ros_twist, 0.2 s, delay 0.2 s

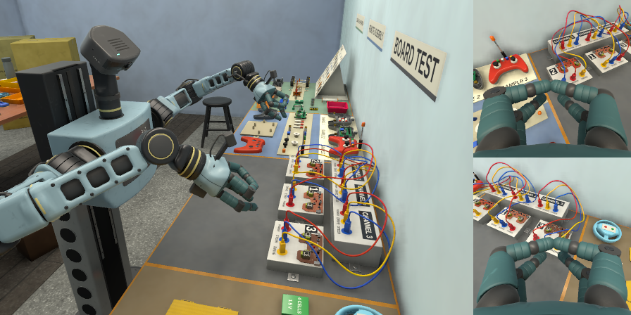R 512 -236 178, 75 34 -57, 41 -91 0, 0, tips 19 -4 109, 19 8 109, -19 17 131, -19 -17 131. L 516 325 179, 74 -35 -57, -43 -90 0, 0, tips 19 4 109, 19 -8 109, -19 -17 131, -19 17 131. Base. Camera 612 -814 539, -21 88 -43, 97 22 -1

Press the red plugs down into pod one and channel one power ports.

finished: true
